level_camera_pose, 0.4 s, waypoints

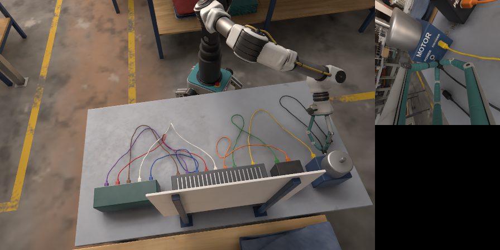R 528 979 415, 10 59 -80, -7 81 59, 7, tips 0 -5 197, 12 6 199, -10 5 199. Base. Camera 1039, -5 87 49, 100 6 0
R632745354510559420493581559007t500500500i500500500m500500500 B500500500

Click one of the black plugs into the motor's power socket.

R633745350511559420492580559014t500510496i472491488m528491487
